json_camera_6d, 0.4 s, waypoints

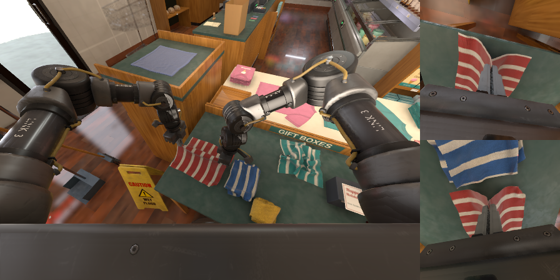R 70 102 651, -5 56 83, -42 74 -53, 3. L -152 17 712, 5 59 80, 41 -74 53, 3. Base. Head 0 54. Camera 1502, 0 -58 -81
{"right": {"position": [0.070, 0.102, 0.651], "rotation": [0.908, 0.371, -0.195, -0.416, 0.741, -0.527], "gripper": 0.003}, "left": {"position": [-0.152, 0.017, 0.712], "rotation": [-0.909, -0.309, 0.281, 0.415, -0.743, 0.525], "gripper": 0.003}, "base": [0.000, 0.000, 0.000], "head": [-0.001, 0.950]}

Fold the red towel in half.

{"right": {"position": [0.051, 0.103, 0.583], "rotation": [0.908, 0.369, -0.198, -0.415, 0.738, -0.532], "gripper": 0.003}, "left": {"position": [-0.172, 0.018, 0.643], "rotation": [-0.909, -0.308, 0.283, 0.416, -0.736, 0.534], "gripper": 0.003}, "base": [0.000, 0.000, 0.000], "head": [-0.002, 0.949]}
